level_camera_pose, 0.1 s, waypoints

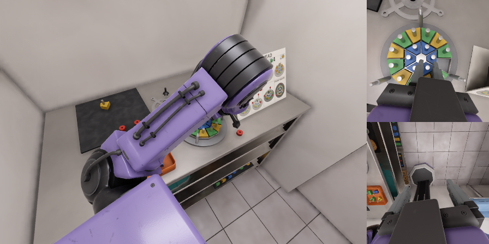R 371 244 -5, 0 100 0, 62 0 -79, 94. L 127 543 527, -32 83 46, 82 0 58, 23. Base. Head 52 48. Camera 629, 0 74 67, 100 0 0
R593561249500600500562500421094 L532636382468583546582500558023 B500500500 E500500

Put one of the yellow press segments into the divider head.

L518624385467582546582500558023 E495499
